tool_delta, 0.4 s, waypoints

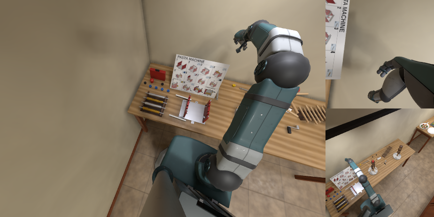R 503 477 675, 59 79 19, -31 0 95, 54, tips 15 12 124, 24 81 125, 6 81 125. Base. Camera 1737, 0 90 43, 100 0 0

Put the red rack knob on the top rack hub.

R500499500500500500501t500500500i500500500m500500500 B500500578
